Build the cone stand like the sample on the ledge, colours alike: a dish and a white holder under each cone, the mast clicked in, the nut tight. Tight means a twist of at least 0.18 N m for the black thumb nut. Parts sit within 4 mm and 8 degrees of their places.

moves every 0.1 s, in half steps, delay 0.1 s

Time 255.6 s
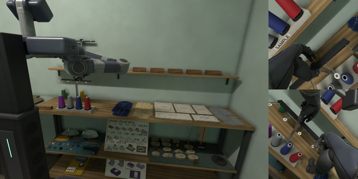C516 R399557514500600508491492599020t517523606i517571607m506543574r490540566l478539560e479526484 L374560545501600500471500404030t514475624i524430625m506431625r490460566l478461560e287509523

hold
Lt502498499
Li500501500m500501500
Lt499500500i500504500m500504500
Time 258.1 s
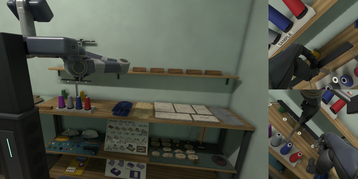C516 R400557514499600508491492599020t517523606i517571607m506543574r490540566l478539560e479526484 L375560545500600501483501401015t515473624i523449624m506438625r490460561l479460555e291507524

Lr500499497l500499498
L498498498500502500500
L498500498500526500500
L500500498500558500500r500499498l500499498e446518484
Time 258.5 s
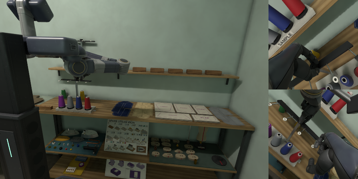C516 R400557514499600508491492599020t517523606i517571607m506543574r490540566l478539560e479526484 L375560545500600501482501402015t515473624i523449625m506438625r490459558l478460553e291507524

L498498498500578500500t500484495m499509496
L498500500500584500500t499481494m499510496r500499499
L496500502500584500500t497480493i499506497m499510496r500498499
L496498502500582498500t495479493i498507497e472548488
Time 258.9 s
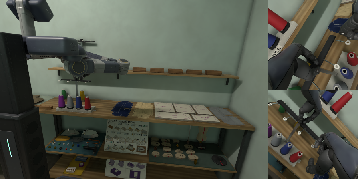C516 R400557514499600508491492599020t517523606i517571607m506543574r490540566l478539560e479525484 L375560545500600500430499429010t521470624i523450624m506441624r490458556l478459551e279513520

L496498504500582498500t492481493
L498498506502582498500t495480493i498509497m500510496
L498498506502560498500t494481493i498510496
L496498510502526498500
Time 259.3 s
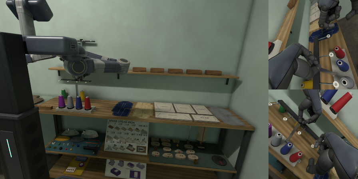C516 R400557514499600508491492599020t517523606i517571607m506543574r490540566l478539560e479525484 L376560544500600500402500480001t526465622i523453624m505444623r490457556l478459551e277524519

Lt492483494i497509497m500509497
L496496510500500500500
Lt492483494m500509496
L498500500500500500500t492483494i497510495m500510496
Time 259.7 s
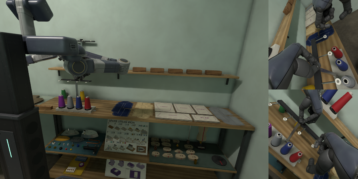C516 R400557514499600508491492599020t517523606i517571607m506543574r490540566l478539560e479525484 L376560544501600499401501486000t527460621i523454624m506446624r490457556l478459551e277526520

hold
Li496511495m499509496
Lt490486495i495510495
hold
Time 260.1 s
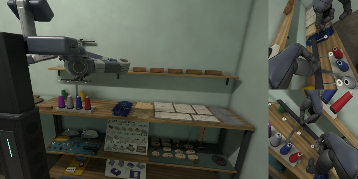C516 R400557514499600508491492599020t517523606i517571607m506543574r490540566l478539560e479525484 L376560544501600499401501487000t530458621i526454624m506449623r490457556l478459551e278527520

hold
hold
Lt488486494i495507497m500509496
L496498498500500500500t488486494
Lt489488494i496507497
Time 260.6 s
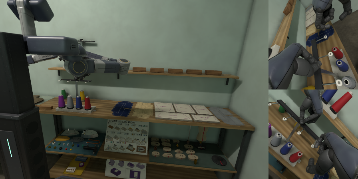C516 R400557514499600508491492599020t517523606i517571607m506543574r490540566l478539560e479525484 L376560544501600499401501487000t531457621i522455624m505449624r490457556l478459551e278527520

Li500508496
Lm501507496
Lt494492495i500508497
Lt494497497i500504499m501504497r500501501l500500501
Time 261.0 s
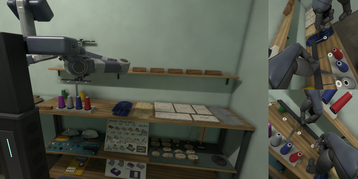C516 R400557514499600508491492599020t517523606i517571607m506543574r490540566l478539560e479525484 L377560543501600499401501487000t527454619i517454624m505451624r490457556l478459551e278527520

Lt495511501i502494502m501492500r500503503l501501503
Lt493523503i502479504m500482502r500504507l501502507
Lt493524503i503472504m500481502r500502506l501502505
Lt492520504i501477502
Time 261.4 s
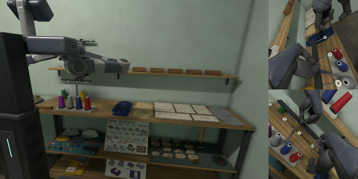C516 R400557514499600508491492599020t517523606i517571607m506543574r490540566l478539560e479525484 L376560543501600499401501487000t526461619i518450625m506443624r490459559l479460554e278527520

Lt491514503i502487500r500500502l500500502
Lt489511503i502493499r500500502
Lt487509503i502499498r500500502l500500502
Lt485507502i502501498r500500502
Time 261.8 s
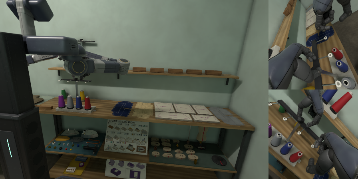C516 R400557514499600508491492599020t517523606i517571607m506543574r490540566l478539560e479525484 L377559543502600499401501487031t523475622i521428628m506430625r490460564l479461558e278526520

Lt484504502
Lt484504501i501501499r500500501
Lt483503501
L488508514t483504500
